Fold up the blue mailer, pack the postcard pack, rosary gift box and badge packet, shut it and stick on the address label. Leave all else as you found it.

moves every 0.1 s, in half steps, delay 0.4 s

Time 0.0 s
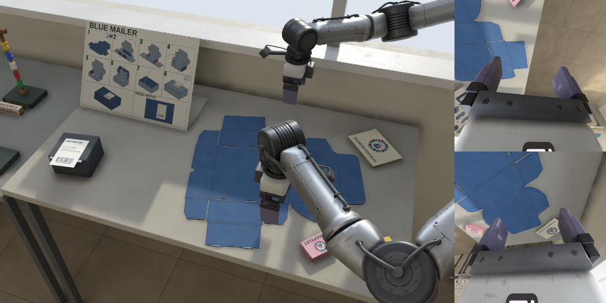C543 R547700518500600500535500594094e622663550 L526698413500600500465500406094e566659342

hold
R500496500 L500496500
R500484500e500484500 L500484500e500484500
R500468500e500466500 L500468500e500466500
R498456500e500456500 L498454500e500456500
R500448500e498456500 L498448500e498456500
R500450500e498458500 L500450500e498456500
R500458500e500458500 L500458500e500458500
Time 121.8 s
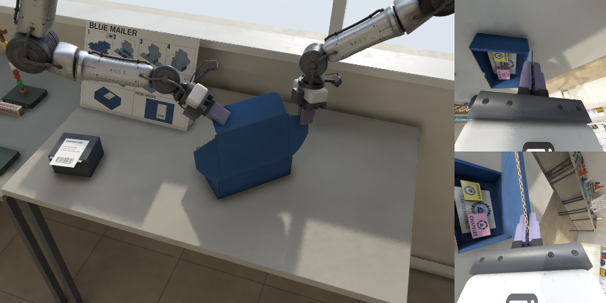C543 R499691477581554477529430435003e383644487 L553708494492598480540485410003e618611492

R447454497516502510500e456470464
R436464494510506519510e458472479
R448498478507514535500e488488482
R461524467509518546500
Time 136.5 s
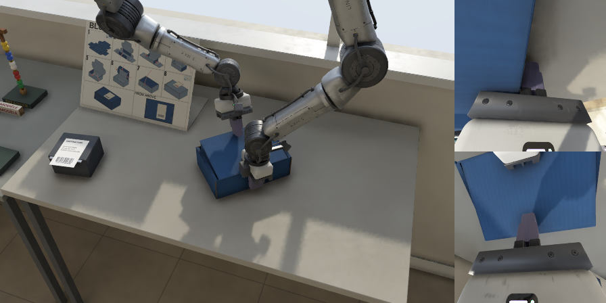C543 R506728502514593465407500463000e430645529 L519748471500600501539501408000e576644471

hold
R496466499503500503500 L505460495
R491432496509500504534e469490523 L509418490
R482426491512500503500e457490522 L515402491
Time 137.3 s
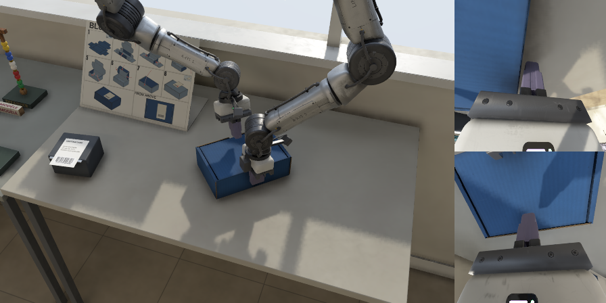C543 R505723501513594469407500463000e426643532 L520737470500600500540500408000e585638470

R491490494 L558432521
L539458516
L513486505
hold
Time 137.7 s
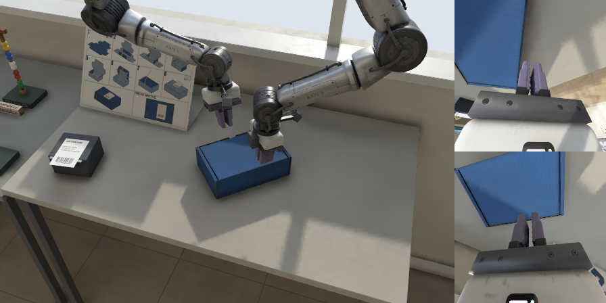C543 R495710496510596476407500463019e417642534 L527717472500600500540500408015e600629470

hold
hold
R461506490509480490500
R421512479520462480500
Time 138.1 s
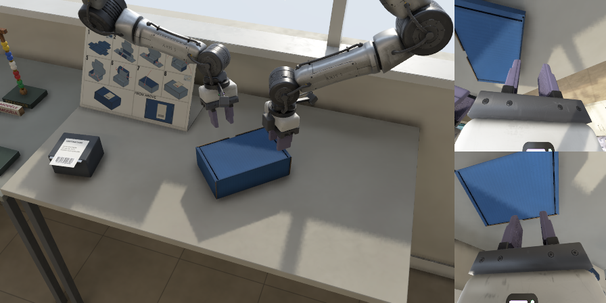C543 R495710496510596476407500463034e417642534 L533709474500600500540500408034e605624472

R398514469523456477500e357504413
R404512473524454477500
R407512476526454480500
R403512477528456480500
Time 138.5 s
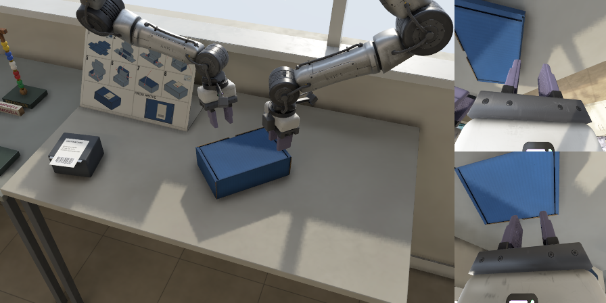C543 R489711495517597482412507454034e404643529 L534709474500600500540500408034e605624472

R401512474529456483500
R399512476530456487500
R401512476532456490500
R399510476532456490500
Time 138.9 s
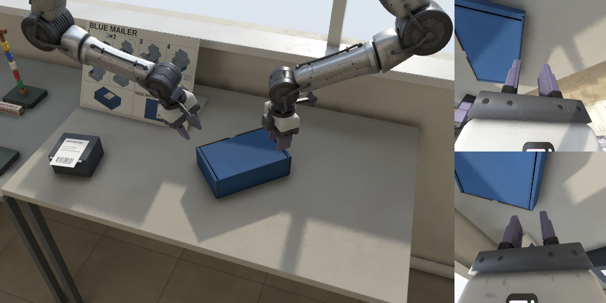C543 R468713490534594509435530431034e377640506 L533709474500600500540500408034e605624472

R397510473533454492500
R397510475533454494500
R397510475533456498500
R395508475535456501500
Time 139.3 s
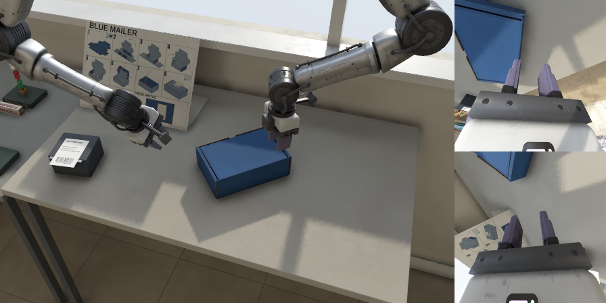C543 R446716484535584541464552423034e363632485 L533709474500600500540500408034e605624472

R395508473534454503500
R395508473532454504500
R395508473531454506500
R392510472532454510500
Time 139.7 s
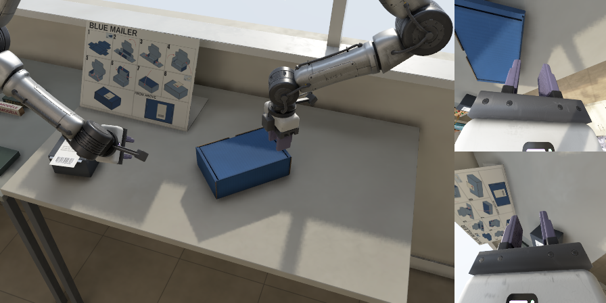C543 R423718479519570569491572431034e362629472 L533709474500600500540500408034e605624472

R392510470530454512500
R400508472528456513500
R437504481518472509500
R481502493505488503500
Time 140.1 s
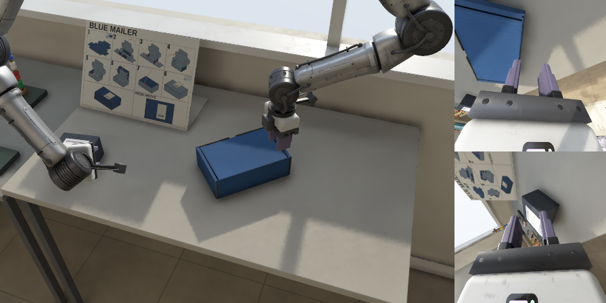C543 R400719472490550586509587451034e368631462 L533709474500600500540500408034e605624472

hold
hold
hold
R497530520499494502500
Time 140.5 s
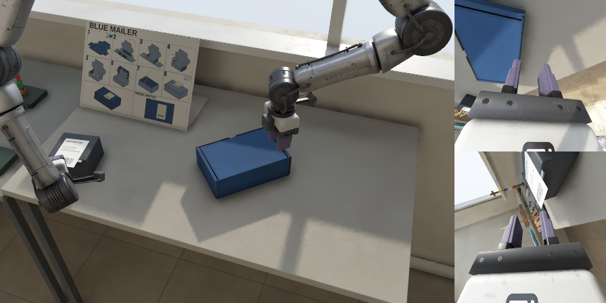C543 R383720467466534588513594469034e374633457 L533709474500600500540500408034e605624472

R492556539499490502500
R492554546500492500500
R489538536498494499500
R483524533
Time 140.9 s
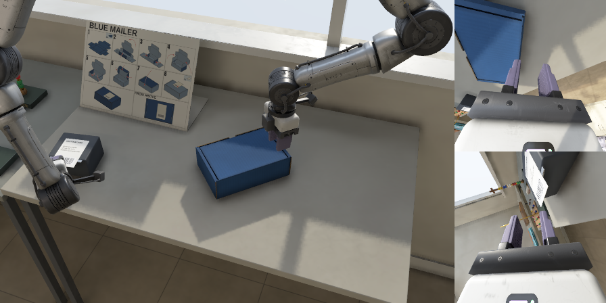C543 R383721468465534587513594468034e376635458 L533709474500600500540500408034e605624472

R485516533
R492508523
L500500500
hold
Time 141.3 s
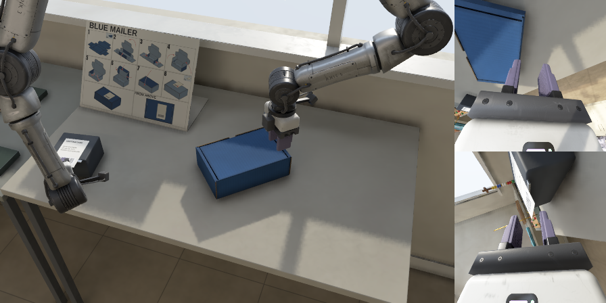C543 R380732477460534585514594469034e383640462 L533709474500600500540500408034e605624472

R501500498500500500466
hold
hold
hold
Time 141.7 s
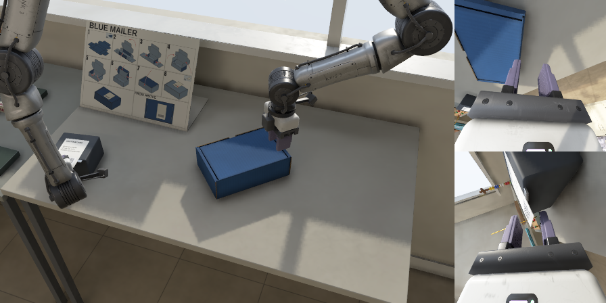C543 R379733481460534585514594469034e382640464 L533709474500600500540500408034e605624472

hold
hold
hold
hold
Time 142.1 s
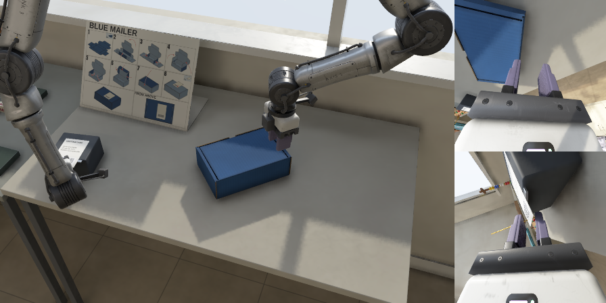C543 R379733481459534585514594469011e382640464 L533709474500600500540500408034e605624472

hold
hold
R499496496
R497488489
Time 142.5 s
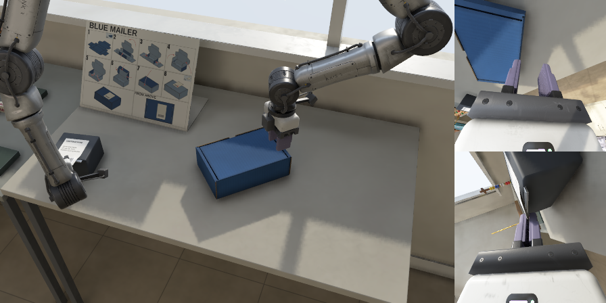C543 R379733481459534585514594469003e383640464 L533709474500600500540500408034e605624472

R496470476
R496452466e449464481
R493432469e432452482
R493416480e426444491
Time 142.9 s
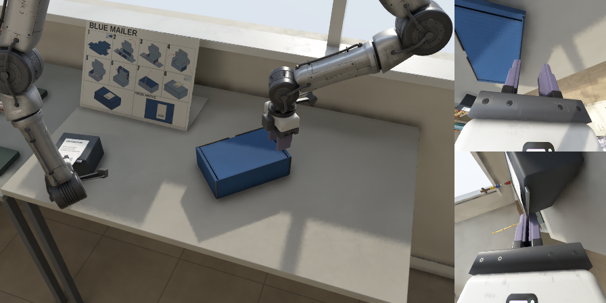C543 R378732480459533585514594470001e381639463 L533709474500600500540500408034e605624472

R497404489
R501406496
R500442500
R499480502
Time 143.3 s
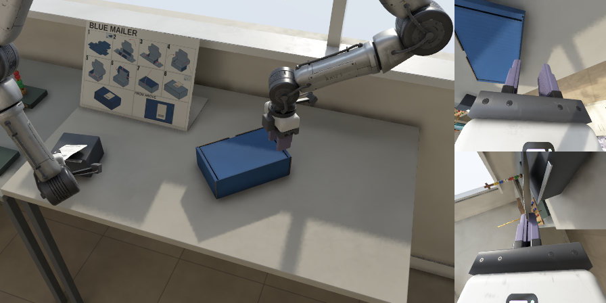C543 R378718474459535584515594469000e367629460 L533709474500600500540500408034e605624472

hold
hold
B501501499
B501503494
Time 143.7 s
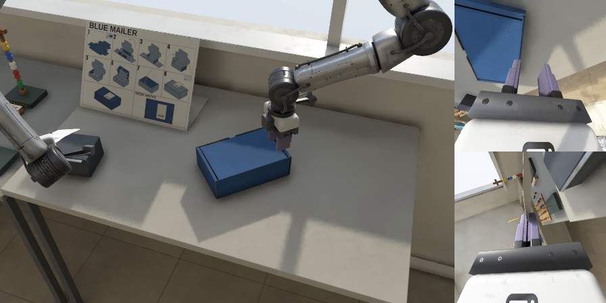C543 R377704473459535584514594468000e358621461 L533709474500600500540500408034e605624472

B502506483
B504510470
B505514459
B505518449
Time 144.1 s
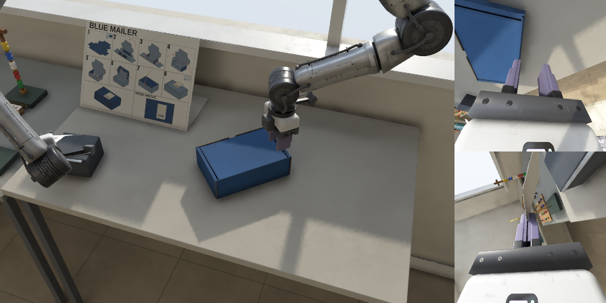C543 R378704474460534585514594469000e358621462 L533709473500600500539500408034e605624471

B506521440
B506524433
B504527428
B503528425
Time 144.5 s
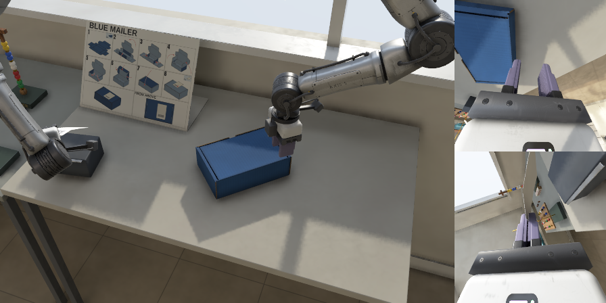C543 R381704484470534589510594467000e361621475 L536709465500600500528500404034e607624455

B502528425
B501528426
B499526429
B497524435
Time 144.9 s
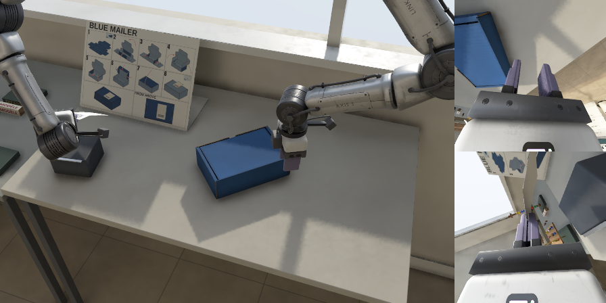C543 R392705504491534593503594466000e369622499 L539709452500600500506500400034e605624426

B496521442
B496517451
B497513462
B498509473
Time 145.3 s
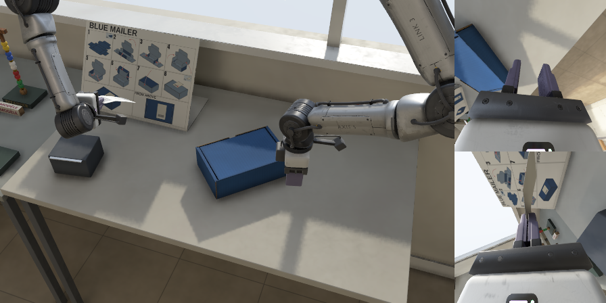C543 R407705523511534593496594466000e385621523 L539709440500600500484500401034e599624400

B498505485
hold
hold
hold
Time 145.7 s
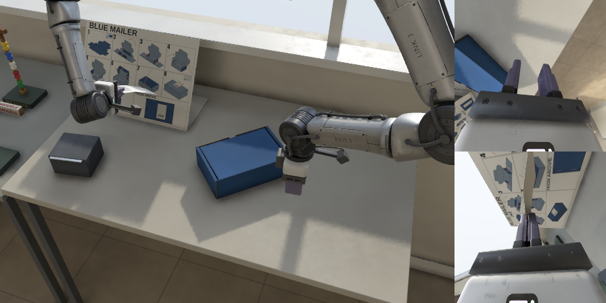C543 R418705533522534591491594467000e395621536 L539709435500600500472500404034e593624387

hold
hold
R543500479496526506500
R589498460493552512500
